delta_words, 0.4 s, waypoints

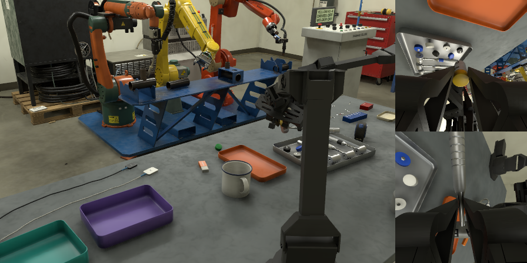R 327 444 1090, -18 67 -72, -30 -73 -61, 7. L 271 431 1079, 28 73 63, -79 -20 58, 20. Camera 582, 0 39 92, 100 -1 0

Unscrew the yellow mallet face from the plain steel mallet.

R left 1 away 2 tipaway 0 close 7 L right 7 near 1 tipnear 14 ccw 35 tipright 31 close 10
